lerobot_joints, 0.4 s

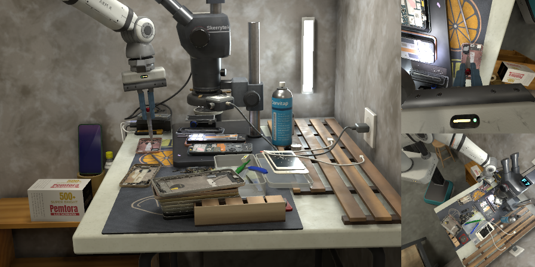R joints -91 63 58 -3 56 126, 57 718 99, 4 4 -100, -56 -83 -6, 10. Torso joints 508. Camera 1230 -196 450, -70 66 -27, 69 72 -4
{"j1.pos": -91.0, "j2.pos": 63.1, "j3.pos": 58.5, "j4.pos": -3.0, "j5.pos": 56.1, "j6.pos": 126.4, "grip.pos": 9, "t1.pos": 508.4}

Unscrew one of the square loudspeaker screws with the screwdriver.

{"j1.pos": -91.0, "j2.pos": 63.0, "j3.pos": 59.0, "j4.pos": -2.9, "j5.pos": 55.6, "j6.pos": 74.7, "grip.pos": 1, "t1.pos": 508.1}
